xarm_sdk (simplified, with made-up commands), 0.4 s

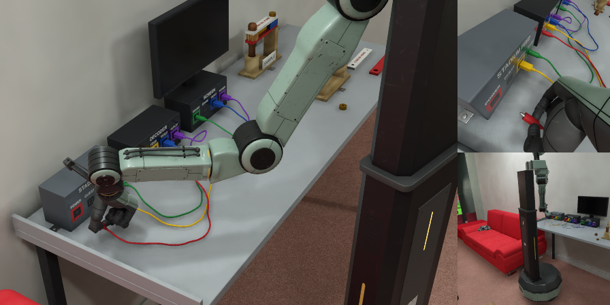R 446 437 30, 17 38 -91, 24 -91 -34, 0, tips 22 42 128, 25 68 130, 8 54 76, -13 52 68. Base. Camera -642 1056 1073, 60 -58 -56, -70 -72 0
arm.set_servo_cartesian([446.1, 437.3, 30.2, -159.6, -14.1, 9.6])
arm.set_gripper_position(0)
arm.move_thumb(21.6, 42.2, 127.6)
arm.move_index(24.5, 68.3, 129.7)
arm.move_middle(8.4, 54.0, 76.0)
arm.move_ring(-13.3, 51.8, 67.9)
base.move(0.0, 0.0, 0.0)

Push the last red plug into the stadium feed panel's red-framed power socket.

arm.set_servo_cartesian([452.6, 439.1, 25.6, -159.2, -14.1, 9.4])
arm.set_gripper_position(2)
arm.move_thumb(25.1, 54.3, 121.6)
arm.move_index(26.7, 56.7, 123.6)
arm.move_middle(8.4, 54.0, 75.9)
arm.move_ring(-13.3, 51.2, 68.1)
